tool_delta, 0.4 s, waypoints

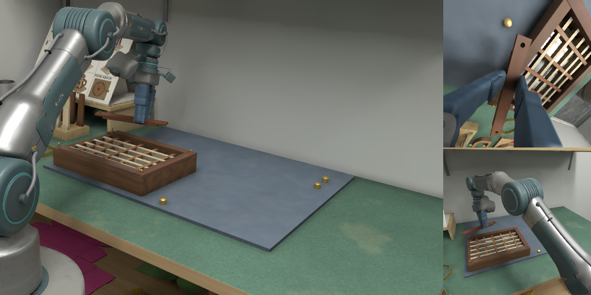R -212 385 1360, -8 97 -23, -23 -24 -94, 22. Base. Camera 506, 2 32 95, 100 -6 0

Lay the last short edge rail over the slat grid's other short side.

R448518505502517438478 B500500500
